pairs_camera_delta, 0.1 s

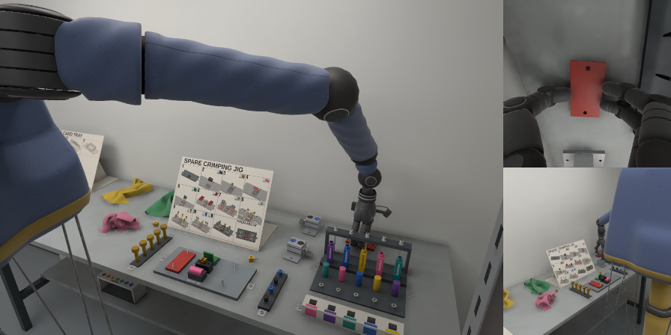R 412 277 1223, 2 92 38, -56 33 -76, 46, tips 0 -36 160, 15 32 161, -15 32 160. Base. Camera 1543, -3 -92 -38

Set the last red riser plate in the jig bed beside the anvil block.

position x=+0 y=-10 z=-3 rotation rx=-0.1 ry=-1.0 rz=-0.3 grip=-15 thumb thumb_x=+0 thumb_y=+4 thumb_z=-2 index index_x=+0 index_y=-4 index_z=-1 middle middle_x=+0 middle_y=-3 middle_z=-1 | base forward=+0 left=+0 turn_left=+0.0
